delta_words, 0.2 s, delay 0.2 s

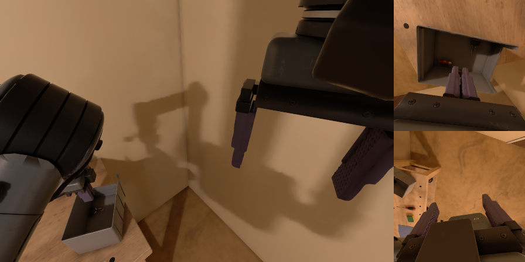R 99 135 122, 0 100 0, 92 0 -39, 94. L -381 520 331, -3 100 -1, -28 0 96, 8. Base. Camera 1577, 0 58 81, 100 0 0

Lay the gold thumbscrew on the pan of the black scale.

R right 0 L right 0 close 8 B494507506
